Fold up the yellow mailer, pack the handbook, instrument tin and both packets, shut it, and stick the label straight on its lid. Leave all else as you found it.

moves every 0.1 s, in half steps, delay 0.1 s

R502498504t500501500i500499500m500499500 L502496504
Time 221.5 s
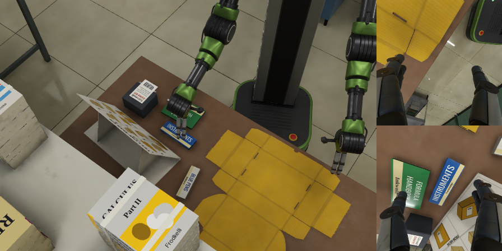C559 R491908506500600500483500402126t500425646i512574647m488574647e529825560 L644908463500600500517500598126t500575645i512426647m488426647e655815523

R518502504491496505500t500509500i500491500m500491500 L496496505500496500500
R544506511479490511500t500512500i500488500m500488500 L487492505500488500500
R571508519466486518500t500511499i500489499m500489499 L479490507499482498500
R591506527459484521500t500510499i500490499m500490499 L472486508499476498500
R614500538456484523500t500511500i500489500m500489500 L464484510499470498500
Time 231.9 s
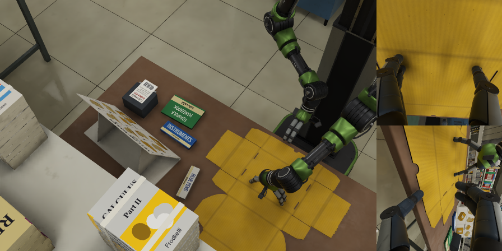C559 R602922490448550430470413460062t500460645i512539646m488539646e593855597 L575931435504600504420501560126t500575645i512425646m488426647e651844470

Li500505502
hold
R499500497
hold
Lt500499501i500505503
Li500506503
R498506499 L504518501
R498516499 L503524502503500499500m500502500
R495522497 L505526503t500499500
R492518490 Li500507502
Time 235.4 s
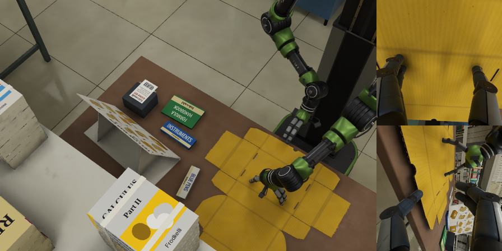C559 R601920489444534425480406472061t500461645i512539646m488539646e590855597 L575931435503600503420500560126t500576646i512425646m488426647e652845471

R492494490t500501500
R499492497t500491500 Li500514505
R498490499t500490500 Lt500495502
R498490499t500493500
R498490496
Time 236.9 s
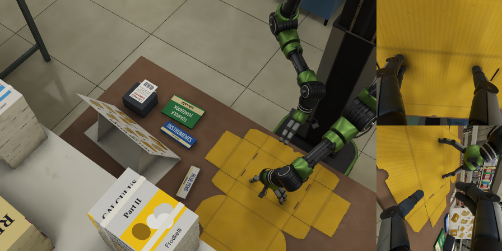C559 R597911482449551431470414459061t500460645i512539646m488539646e598856596 L575931435504600504420501560126t500576645i512425646m488426646e652845472

R531550543520500485500 L508526503t500493503i500516506
R525562534519500486500
R514556519514500490500 L508526503i500517506
R507538507509500494500
Lm500502501
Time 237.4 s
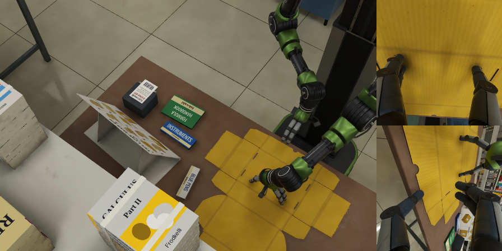C559 R602920489454563437463422450061t500460645i512539646m488539646e597856596 L575931435504600504420501560126t500575646i512425647m488426646e651845471

hold
Lt500493502i500518505
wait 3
R498502496
hold
R499502494 Lt500493503i500519505
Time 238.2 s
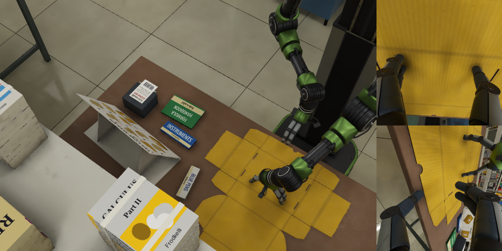C559 R602922489454564438462423449061t500460645i512539646m488539646e598856596 L575931435504600504420501559126t500575645i512425646m488426647e651845471

R498502496
hold
Li500519506
Lm500502501
Lt500492504
R499504497499500502500 Li500520506
R497514501485498511500 L504526501503500499500
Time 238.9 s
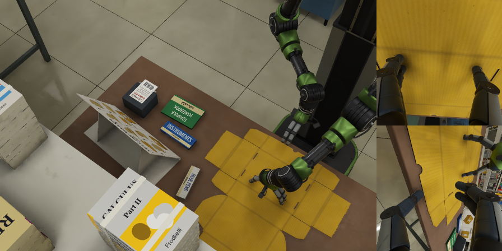C559 R602922489454564438462423449061t500460645i512539646m488539646e598856596 L575931435504600504420501559126t500576645i512425646m488426647e651845471

R493524503474498521500 L501526496503498499500t500492503
R491522499472496519500 L502526497
R488514492 L503526499
R485508483 L506526502t500492503
R483504479t500496501 L508526506i500521507
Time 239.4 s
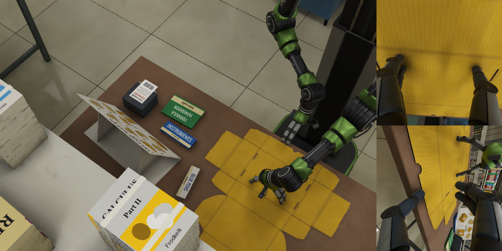C559 R601924489449551430470414459059t500463645i512539646m488539646e595855597 L575931435504600504419501559126t500575646i512425646m488426647e651844470

R486500481499500502500t500495501 L510526507
R490498486498500503500t500494501 L512526511
R492496487494500505500t500494501 L513526514i500521506
R494496488
R494496491490500508500 Lm500502500
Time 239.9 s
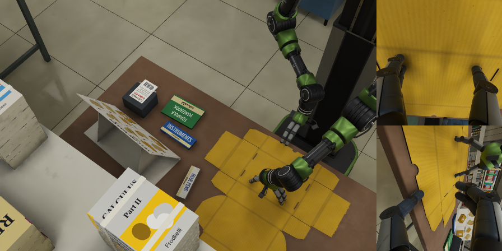C559 R600924488449550430471413459062t500460645i512539646m488539646e595856597 L575931435503600503419501559126t500575646i512426647m488426647e652845471

R496498492487500508500
R496498492486500510500t500499502 Li500521505
R496498492486500510500t500500502
R496498492486500510500t500502501 Lt500492502
R496498492486500510500t500503501
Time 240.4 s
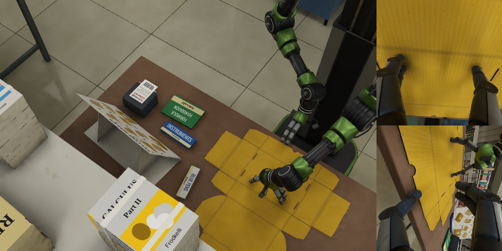C559 R600922488448544427474410464066t500456646i512539646m488539646e594855598 L575931435503600503419501559126t500575646i512426647m488427646e652845471

R494498491486500510500t500504501 Lm500501501
R494496491486500510500t500506501 Lt500492503
R494496491486500510500t500507500 Lm500501501
R494496488487500508500t500509500
R494496488487500508500t500510500
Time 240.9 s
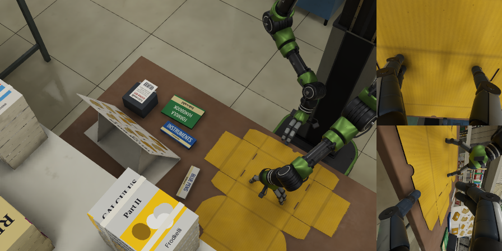C559 R600921489446537425478407470068t500454646i512539646m488539646e591855598 L575931435503600503419501559126t500575645i512426646m488426647e652845471

R495494487t500512500
R495492487491500506500t500513500
R494490484t500514499 Lt500492504
R493490483t500515499 Lm500501500
R493490483t500515499
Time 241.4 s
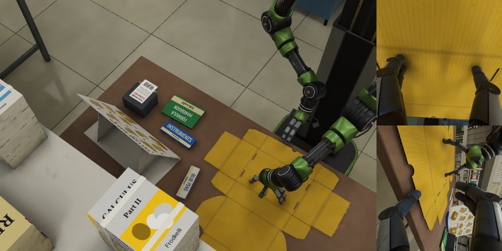C559 R600921489445534424480406472067t500455646i512539646m488539646e590855598 L575931435503600503419501558126t500575645i512426646m488426647e652845471

R492490480t500514500 Li500521506
R492490480t500514500
R492490480 Lt500493503
R493494493t500497500
R499492497t500491500
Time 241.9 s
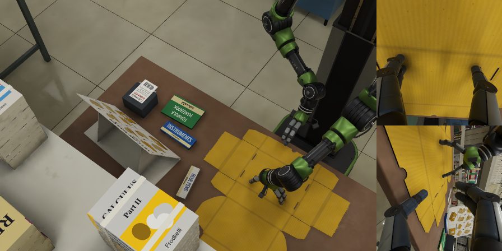C559 R599919486445532423481405474052t500470645i512539646m488539646e591855598 L575931435503600503419501558126t500574646i512427647m488426647e652846472

R499490497t500491500 Lt500493502
R498490496 Lm500500501
R496488495 Li500520506
R495484494504500498500 L514526512
R492478490506500495500 Li500520506m500501500
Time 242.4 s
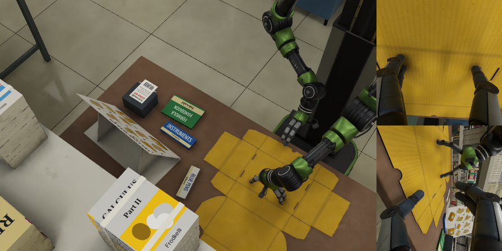C559 R598917486445531423482405475061t500461645i512539646m488539646e592855598 L575931435503600503419501558126t500574646i512426647m488426647e652846472

R490474483511500491500 Lt500494502m500500499
R486470478515500489500
R482470473521500488500
R482472473523500484500
R494484488523500484500 L513526509t500495502i500519505
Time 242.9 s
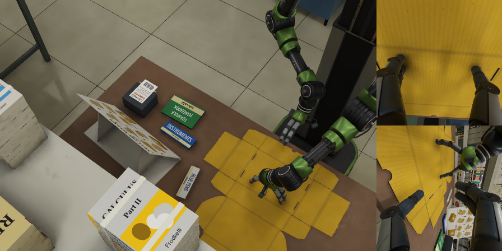C559 R596913483447540426477408468061t500461645i512539646m488539646e595855599 L575931435504600503419501558126t500574645i512426647m488426646e652846472

R509498511521500483500 L510526507
R525522534521500483500 L509526504t500495503
R533540544520500485500 L508526503
R529556539519500486500
R521562526518500488500 Li500518505
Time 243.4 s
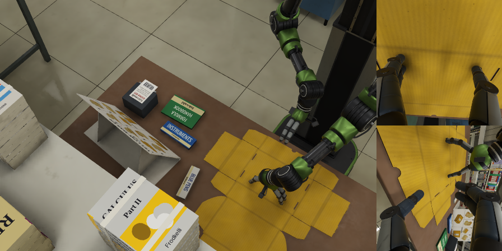C559 R598913485452556433467417454061t500461645i512539646m488539646e598856597 L575931435504600503419501558126t500575646i512427647m488426646e651845471

R508550513
hold
R500512500504500498500 Li500517505
Lt500494502
hold
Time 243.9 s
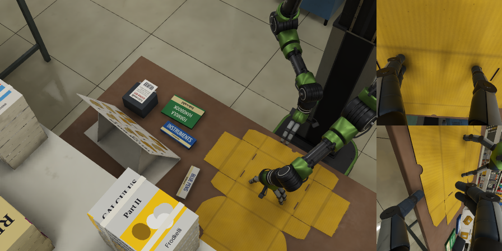C559 R601922489455564437463423448061t500461645i512539646m488539646e598856597 L575931435504600504419501558126t500575646i512427647m488426646e651845471

hold
R494514498485498511500 L504526498504500501500i500517505
R490524500471498521500 L499526494504498501500
R487524498472496519500 Li500517505
R487514491 L502526497
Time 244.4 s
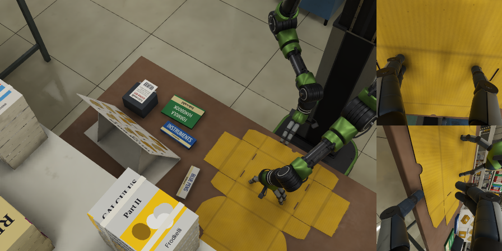C559 R600924489451555432468417455061t500461645i512539646m488539646e597856597 L575931435504600504418501557126t500575646i512426647m488426646e651844471

R485506480492498504500t500498501 L504526501t500495501i500517505
R483506476t500496501 L509526504
R488502479t500495501 L510526507i500517505
R490500486496500502500t500494501 L512526511t500496502
R494498488t500494501 L514526512
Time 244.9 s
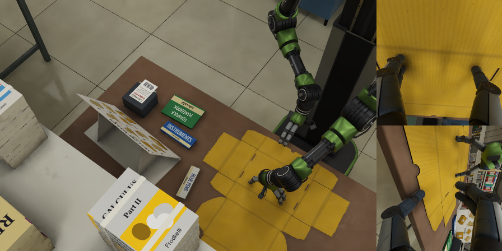C559 R598924488451551429471414458059t500463645i512539646m488539646e596855598 L574931435504600503418501557126t500574645i512426647m488426646e651844471

R494498488t500494501 L514526512506500499500
R495498489495500504500 Li500516505
R495498489494500505500 Lt500496502m500500501
R496498492491500506500t500497501
R496500492491500506500
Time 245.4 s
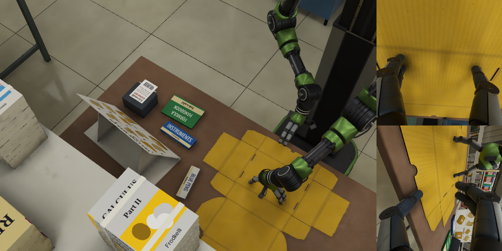C559 R598923487450549428472413460064t500458645i512539646m488539646e596855598 L575931435503600503418501557126t500575646i512426647m488425647e651845471

R497500493489500505500 Lm500501500
R497500493490500508500t500500501
R497500493490500508500t500501501
R496500492490500508500 Lt500497502
R496500492488500506500t500503501 Li500515505
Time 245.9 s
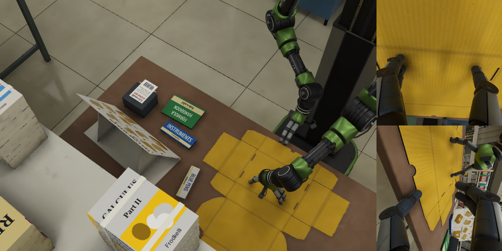C559 R598922488449544426475410464065t500456646i512539646m488539646e595855599 L575931435503600503418501557126t500575646i512427647m488426647e651845471

R496498492488500506500
R496498492488500506500t500504501
R495498489490502508500t500505500 Lt500496501
R495498489490502508500t500507500 Li500514505
R495498489490500508500t500508500 Lt500497500
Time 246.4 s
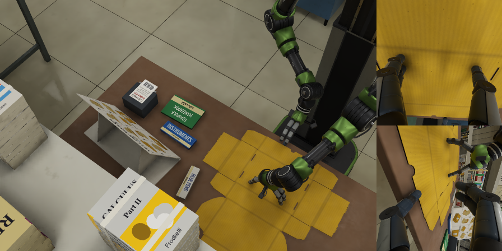C559 R598922488448539424478408468067t500455646i512539646m488539646e593855599 L575931435503600503418501557126t500575646i512427647m488426647e652845471

R495496489488500506500t500509500
Rt500510500 Li500514504
R496494488491500506500t500511500
R495494487491500506500
R495494487t500512499
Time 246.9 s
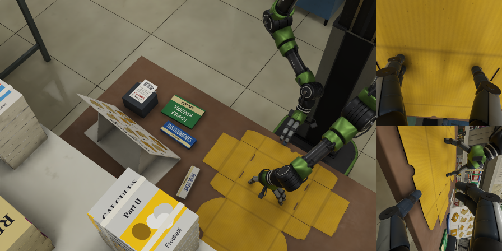C559 R598922489447535423480406471066t500455646i512539646m488539646e592854599 L574931435503600503418501557126t500575645i512427647m488426647e651845471

R495494487492500504500t500513499 Lt500497502
R496492485t500513499
Rt500512500 Lt500497502i500513504
R495492482t500512500
R494492481
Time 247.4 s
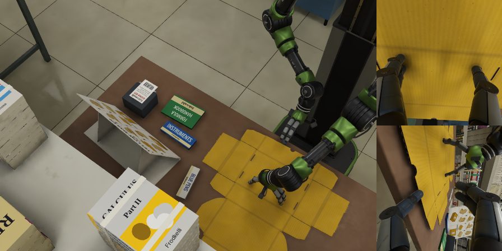C559 R598921489447534423481406472062t500460645i512539646m488539646e591854600 L574931435503600503418501557126t500575646i512427647m488426647e651845471

R494492481
R494490481
hold
R494492481 Li500512504
R492492480t500509500
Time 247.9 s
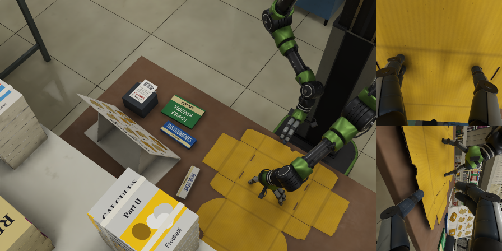C559 R598920489447534423481406471061t500461645i512539646m488539646e591854600 L574931434503600503418501557126t500575646i512427647m488426647e651845471

hold
R493492478t500509501
R495492479
R495490479
R493490478t500509500
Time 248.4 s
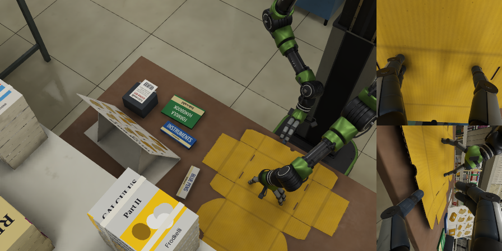C559 R598919489447534423481406471062t500460646i512539646m488539646e591854600 L574931434503600503418501557126t500575646i512426647m488426647e651845471

R493490478
R493490478491502503500 Li500512503m500501500
R493488478
R494488477 Lt500497501
R493486475494500501500 L514526515
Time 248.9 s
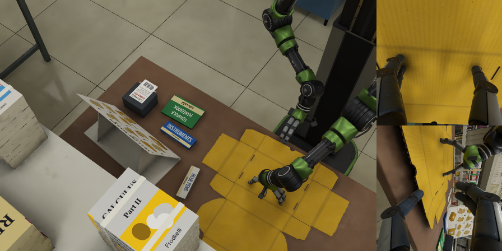C559 R597918488446534423481406472062t500460646i512539646m488539646e592854600 L574931434503600503418501557126t500575646i512426646m488426646e651845471

R491486474 Li500512504m500501501
R489484473497500501500
R489484473498500499500
R489482470499502497500 Li500512505
R487482469501502496500t500506500
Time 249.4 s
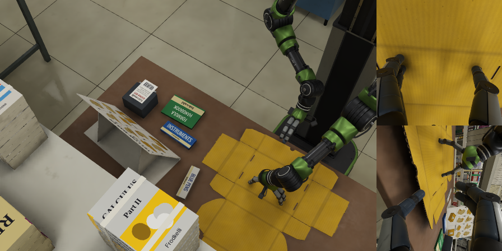C559 R597915487447537423480407469058t500463645i512539646m488539646e593854601 L574931435503600503418501557126t500575645i512426646m488426647e651845471

R486482468502502497500t500504500
R486482468503500495500t500502501 Lt500498501m500502501
R486484468506500495500t500499501
R484486467507500493500t500497501
R484486467507502493500t500494502
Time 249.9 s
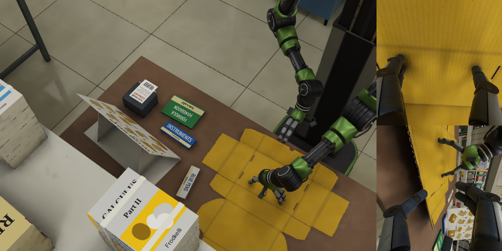C559 R595912484449543426476410464054t500468645i512539646m488539646e596855600 L574931435503600503418501557126t500575645i512426647m488426647e651845471

R487488469508502491500t500493502
R496496485511500491500t500492502 L512526511m500502500
R509508501512500489500t500491502 L512526508
R521526522515500489500t500492501 L508526506
R528544537516502487500 L509526504i500512504
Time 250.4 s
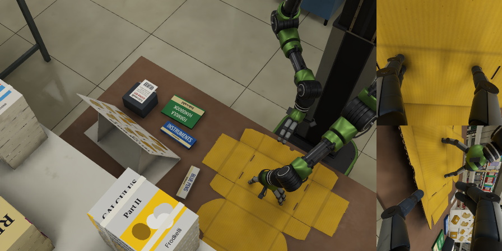C559 R595911483452553430470415456063t500459646i512539646m488539646e599856598 L574931434503600503418501557126t500575645i512426647m488426646e651845471

R527556538516500487500t500501499 L509526504
R519560528515500489500
R510548514511500491500
Rt500501500
hold
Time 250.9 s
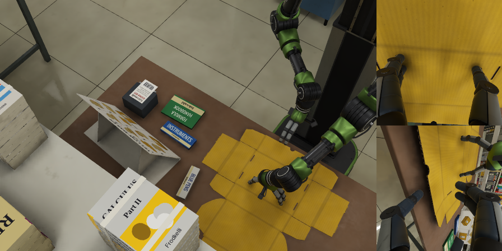C559 R599921489456563436464422448062t500459646i512539646m488539646e599856597 L574931434504600504418501557126t500575645i512426647m488427647e651844470

Li500511503
Lm500500501
hold
R498502496
R486512488505496496500 Lt500497501
R472522478509494494500
R465522466513494492500
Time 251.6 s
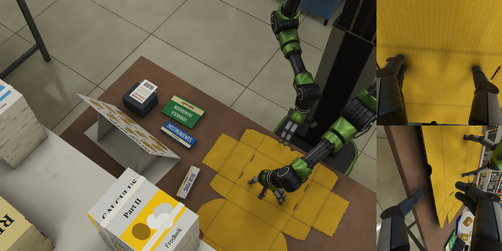C559 R599922489457564437463423447062t500460646i512539646m488539646e599856597 L574931434504600504418501557126t500575645i512426646m488426647e651844470

R466514462513496492500
R473502465512498494500 Lm500500499
R480492469509500494500 Li500512504
R485480475
R488468479505502496500
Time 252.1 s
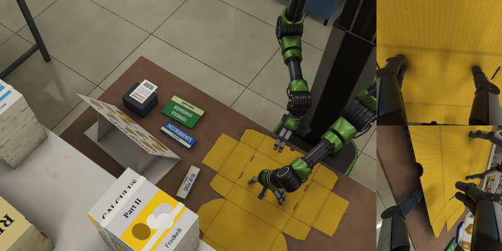C559 R593924483462571441461430440061t500461646i512539646m488539646e604858590 L574931434504600504418501557126t500575645i512426646m488426647e650844470

R488458479504500498500 Lt500497502i500512505
R484454474507500497500
R479452466
R474454457507500497500
R466458450505500496500t500504499 Lt500497501
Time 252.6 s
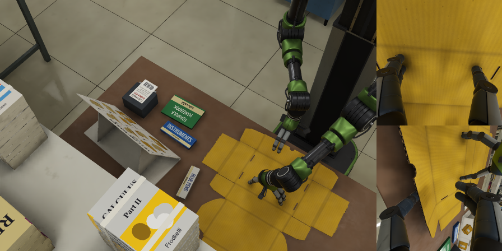C559 R590917479463574444460433438065t500457646i512539646m488539646e605859585 L574931434504600504418501557126t500575646i512426647m488426646e651844470

R462466442505500496500t500506499
R458476434505502496500t500508499 Li500511504
R456488430507502497500t500509500
R456500430507500497500t500509500
R458512434505500496500t500509500
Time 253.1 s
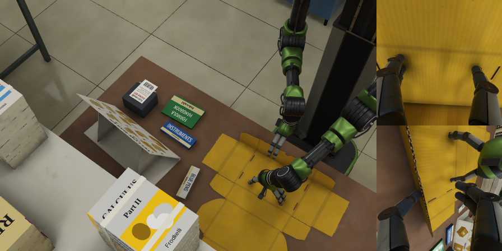C559 R584911469465577447458437435065t500457645i512539646m488539646e605860572 L574931434504600504418501557126t500575646i512426647m488426646e651844470

R462522439505500496500
R464528446505500496500t500508500
R471532453504500498500 Li500512503
R476534461504500498500
R482534470
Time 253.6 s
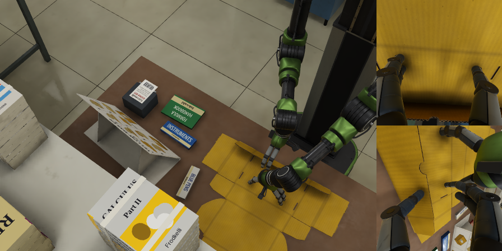C559 R577915458468581450456441433060t500461645i512539646m488539646e603859558 L574931434504600504418501557126t500575646i512426647m488426646e651844470

R482534473500500500500
R482538473 Li500511504
R484536474497500501500t500504501
hold
R488528479 Lm500500501
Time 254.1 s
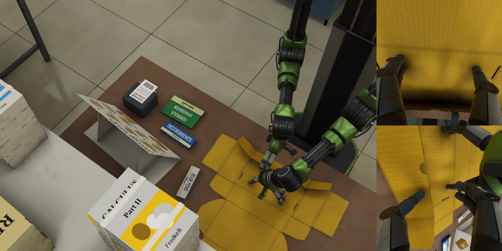C559 R575917456470584454455445430059t500463644i512539646m488539646e601858552 L574931434503600503418501557126t500575645i512426646m488426646e650844470

R496504495500500500500t500502503i500499500m500499500 L496506495501500498500
hold
Rt500501503 Li500511504
Rt500500502 Lt500496501
Rt500499502 Li500509503
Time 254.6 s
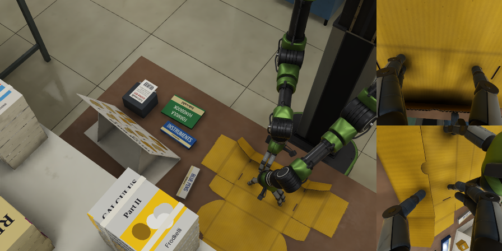C559 R575917455472586457454448428057t500464646i512538647m488538647e601858551 L573931433503600503418501557126t500575645i512428647m488426647e650844470

R500508500t500498501 Li500508503
R502506501495500504500t500497501
R505494511487502508500t500496500 Li500507503
R512482525479502512500t500496500 L505508503
R526474547478502514500t500495500 Lt500498502i500506503
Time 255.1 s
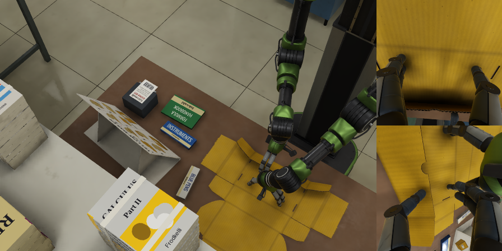C559 R575916455471584455454446429057t500464647i512538647m488538647e601859553 L573931433503600503418501557126t500574645i512428648m488426647e650844470

R536474571482502512500 L507506505i500506502
R521484610486508510500 L507500505
R495498640487510508500t500498499 L505492503t500498501i500505501
R471512648488484506500 L505476503i500504501
R461516634491450506500t500501499 L508462506500494500500i500502500
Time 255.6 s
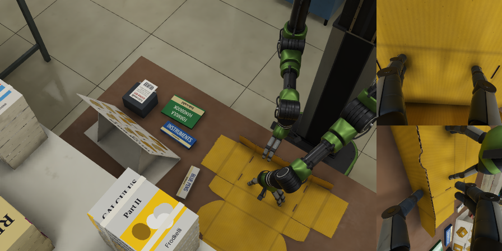C559 R578912470463576447456435438062t500459646i512538647m488538647e606860574 L574930433503600503418501557126t500575646i512430648m488426647e651845470

R464516601492424504500 L536458508499462502500t500500499i500498499
R472514573495414504500t500502500 L570468515496424502500t500502499i500495498
R475514553497408505500 L602484517496390502500i500494498
R475514543497402505500 L622504521493366503500
R463514540498400503500 L609522522495378504500
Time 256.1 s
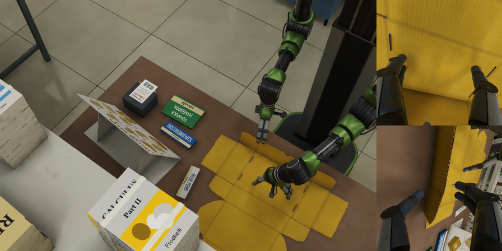C559 R572915490489572432488431429060t500461646i512538647m488538647e616857591 L582925435503600503404502529126t500575646i512428647m488426647e664853480

R444514539498402503500 L572540516495416504500
R439510536498420503500 L533552508
R454506524499448502500 L509558504
L503548502
L505534503m500502500
